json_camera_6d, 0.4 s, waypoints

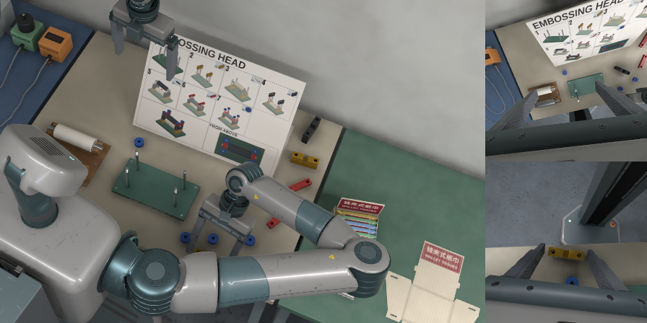R -87 242 1682, -36 78 52, -84 -51 19, 93. L -228 -234 1569, -10 49 86, 88 46 -16, 128. Base. Camera 1617, 10 -49 -86
{"right": {"position": [-0.087, 0.242, 1.682], "rotation": [-0.411, 0.365, -0.836, -0.839, -0.511, 0.189], "gripper": 0.093}, "left": {"position": [-0.228, -0.234, 1.569], "rotation": [0.472, -0.740, 0.479, 0.875, 0.458, -0.156], "gripper": 0.128}, "base": [0.000, 0.000, 0.000]}

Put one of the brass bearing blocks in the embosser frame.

{"right": {"position": [-0.088, 0.247, 1.691], "rotation": [-0.412, 0.364, -0.836, -0.838, -0.511, 0.190], "gripper": 0.045}, "left": {"position": [-0.228, -0.234, 1.569], "rotation": [0.472, -0.740, 0.479, 0.875, 0.457, -0.156], "gripper": 0.128}, "base": [0.000, 0.000, 0.000]}
